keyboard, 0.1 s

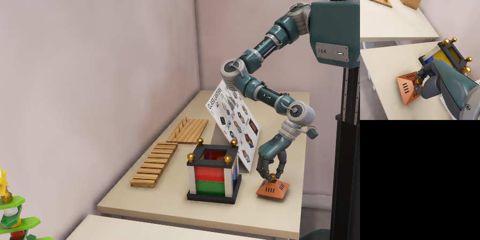R 247 647 1089, 0 100 -1, -97 0 -22, 14, tips 15 31 124, 24 60 126, 6 61 125, -10 40 58, -21 40 53. Base. Camera 714, -3 36 93, 100 9 0

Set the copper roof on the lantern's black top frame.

> a1 r18 w1 x14
